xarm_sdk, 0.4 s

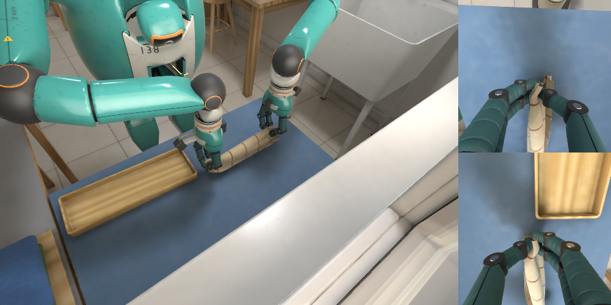R 423 -39 54, -1 0 -100, -100 1 1, 0, tips 0 -8 146, 12 4 147, -12 4 148. L 416 183 48, 0 0 -100, 100 1 0, 0, tips 0 9 145, 12 -3 147, -12 -5 145. Base. Camera 775 -249 615, -49 38 -78, 57 82 5
right.set_servo_cartesian([423.5, -39.0, 53.9, 179.7, 0.0, -90.4])
right.set_gripper_position(0)
right.move_thumb(0.0, -8.5, 146.4)
right.move_index(11.5, 3.9, 147.3)
right.move_middle(-11.5, 3.9, 147.9)
left.set_servo_cartesian([416.4, 182.7, 47.5, 179.9, -0.1, 90.3])
left.set_gripper_position(0)
left.move_thumb(0.0, 9.3, 145.0)
left.move_index(11.5, -3.0, 146.7)
left.move_middle(-11.5, -5.1, 145.3)
base.move(0.0, 0.0, 0.0)

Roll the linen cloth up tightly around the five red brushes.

right.set_servo_cartesian([423.4, -39.1, 83.0, 179.6, -0.1, -90.4])
right.move_thumb(0.0, 7.1, 138.8)
right.move_index(11.5, -7.9, 141.7)
right.move_middle(-11.5, -8.9, 141.9)
left.set_servo_cartesian([416.7, 183.4, 78.4, 180.0, -0.1, 90.3])
left.move_thumb(0.0, -0.4, 140.9)
left.move_index(11.5, 5.4, 142.7)
left.move_middle(-11.5, 0.6, 143.4)
